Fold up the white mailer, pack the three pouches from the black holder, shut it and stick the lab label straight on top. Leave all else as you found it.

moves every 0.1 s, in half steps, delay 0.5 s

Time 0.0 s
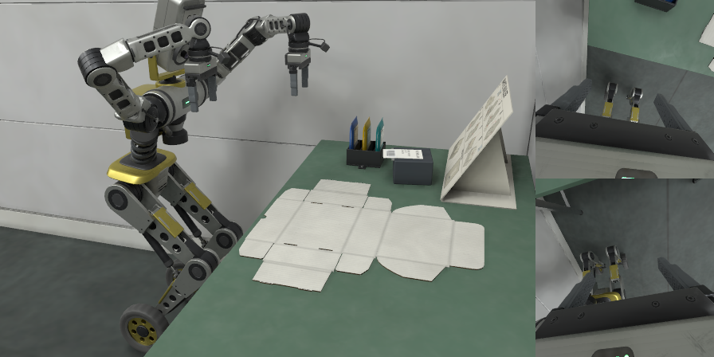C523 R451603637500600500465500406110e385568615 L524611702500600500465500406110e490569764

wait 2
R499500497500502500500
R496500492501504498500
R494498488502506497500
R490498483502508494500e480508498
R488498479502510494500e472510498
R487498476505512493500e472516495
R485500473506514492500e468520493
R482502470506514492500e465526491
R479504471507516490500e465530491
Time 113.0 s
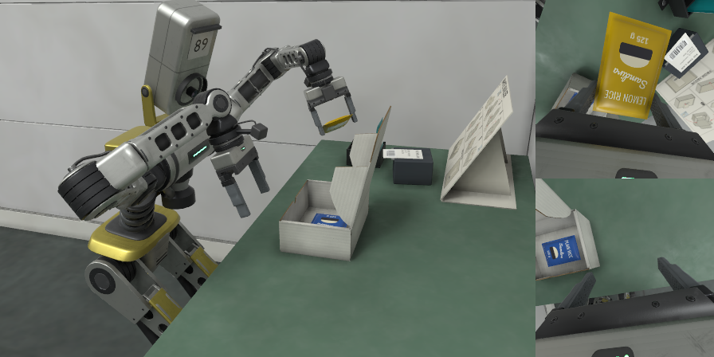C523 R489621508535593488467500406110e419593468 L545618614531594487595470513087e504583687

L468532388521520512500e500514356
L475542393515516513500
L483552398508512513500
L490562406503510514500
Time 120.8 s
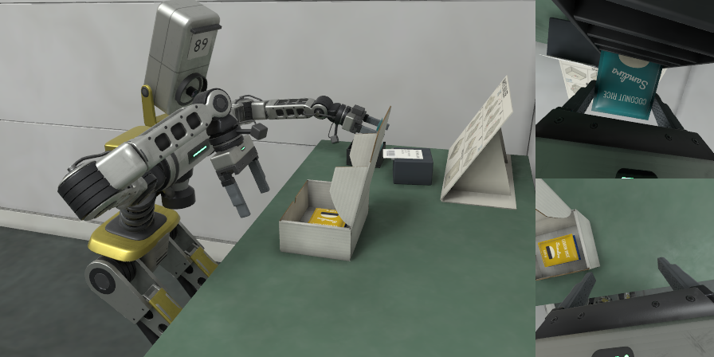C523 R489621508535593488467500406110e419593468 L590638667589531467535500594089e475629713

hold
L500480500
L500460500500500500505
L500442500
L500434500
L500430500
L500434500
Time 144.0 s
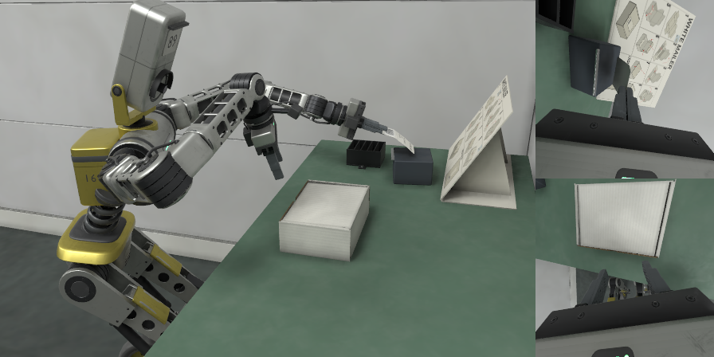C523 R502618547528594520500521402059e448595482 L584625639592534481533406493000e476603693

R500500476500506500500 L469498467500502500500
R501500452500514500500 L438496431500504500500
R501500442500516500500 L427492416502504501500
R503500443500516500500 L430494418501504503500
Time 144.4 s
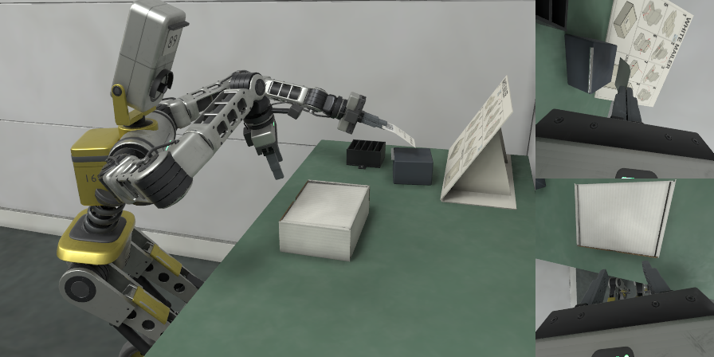C523 R502618547528594520500521402059e448595482 L584624639592535482534406493000e476602693

R503500443500516500500 L430496418501504503500e508482478
R501500442500516500500 L430496418501504503500e510478471
R501500445500514500500 L430496418501504503500e513480463
R502500451499514502500 L431498416501504503500
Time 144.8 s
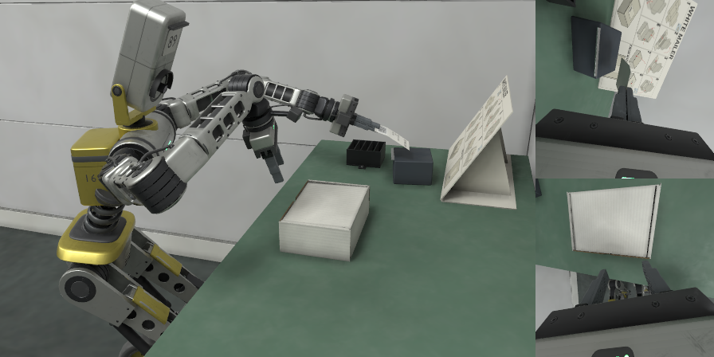C523 R502618540529594518493521402059e446597480 L575623629592535480534406492000e476602694

R502500458499512502500 L433500415501504503500
R502500462500510500500 L435502414502504501500
R500500468498508499500 L438502414502504501500
R501500474498508499500 L438504414501506503500e513484431
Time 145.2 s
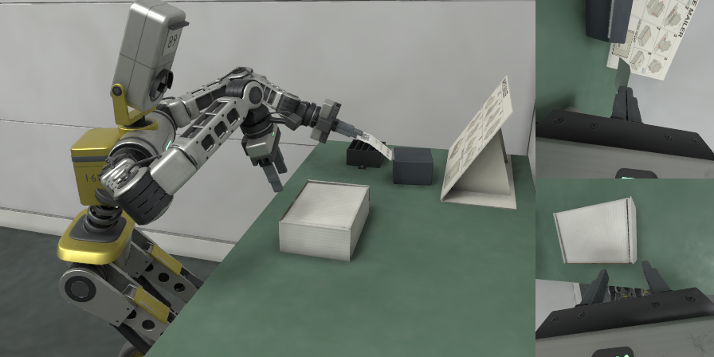C523 R503618527531594515481522404059e438601475 L557622609590537477536407491000e478597687

R501500481500506500500 L439506412
R500500483500504500500 L440508410499504502500
R500500486500504500500 L440508410501506503500
R500500486500504500500 L440508410
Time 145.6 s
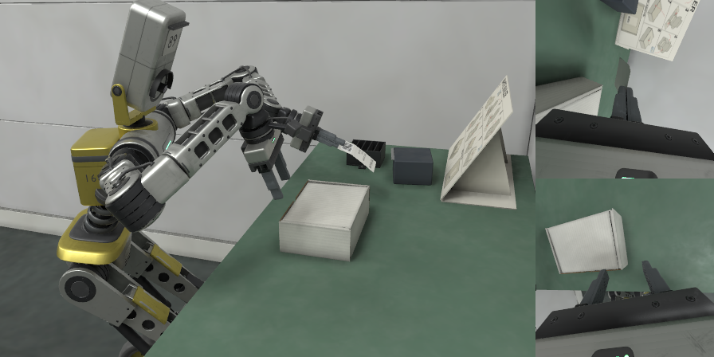C523 R503618519532594512474521406059e436602474 L545622592589538475536407489000e481595678

R500500486500504500500 L440508410502504501500
R500500486500504500500 L446508416501506503500
R500500493 L466504450
L489500485
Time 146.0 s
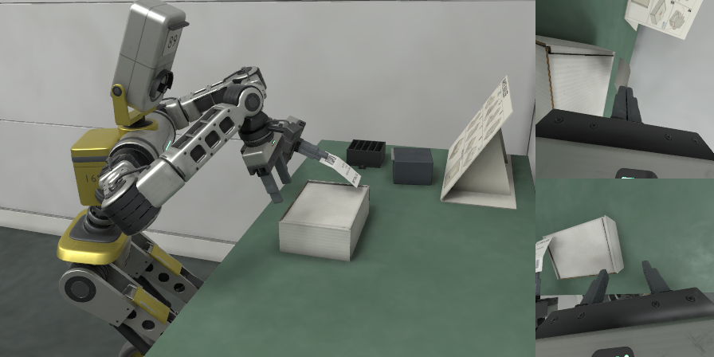C523 R503618514533594511470521407059e434604473 L531623572588539472537408488000e484593662

hold
L500500500
R506502502499500502491 L501502498
R535506517494500508500 L503510499
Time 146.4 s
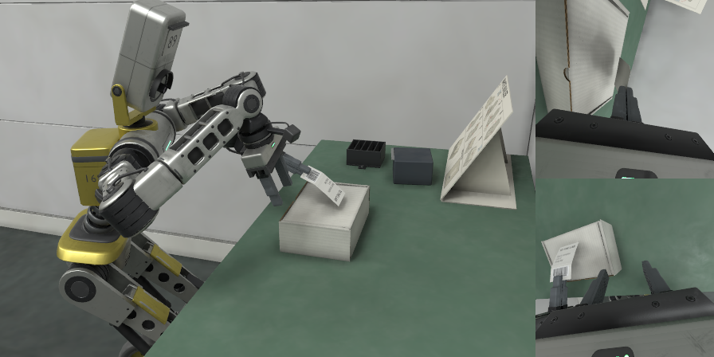C523 R503618511533594510467521408059e433604473 L519625553586541469539409486000e483593641

R565510535491500516486e573456538 L502518501499500497500
R580514543489498519500 L502522501
R580512543487498518491 L503522499
R578516542487498518500 L503522499
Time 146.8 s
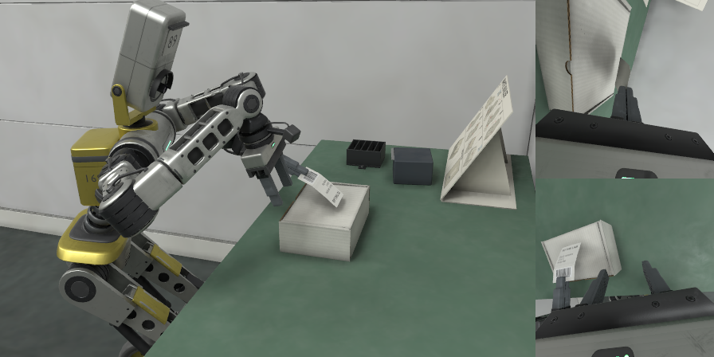C523 R503618512533594510467521408059e433604473 L518625553586541469539409486000e483593641

R574516544489498516500 L502522501499500497500
R564524549493500510500 L500524500498500496500
R552534555497500505500 L500528500496500495500
R543542557 L499528497497500493500
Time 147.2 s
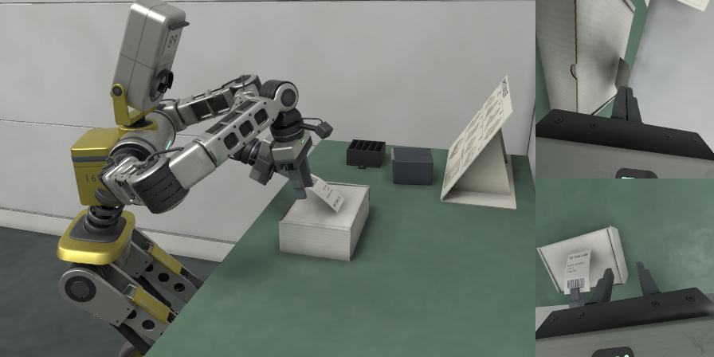C523 R517621519521598503466510407031e447597481 L519629553586540469537408486000e484595641

R536544557 L500528500498500492500
R531542553 L500526500498500492500
R526540547 L500522500497500493500
R518540530 L500514500
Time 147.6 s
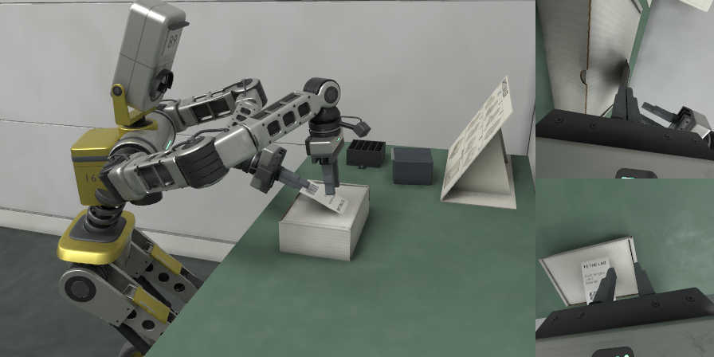C523 R534626531510599497466500406032e468593500 L519635553587537468535407488000e485598640

R510540514
R504538505 L500502500
R502534504
R501520503
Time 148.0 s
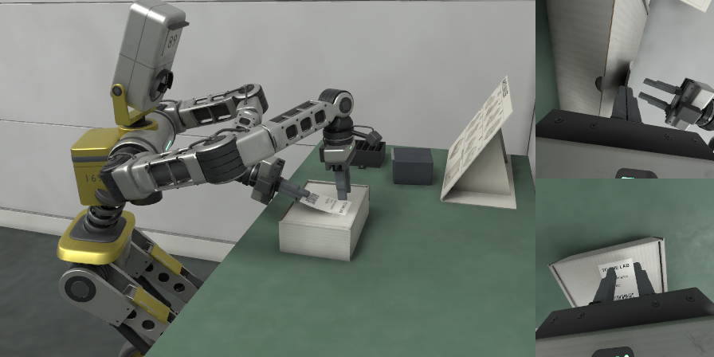C523 R540635542510599496466500406032e473595506 L519640553589532468530405489000e485601638

hold
hold
hold
hold
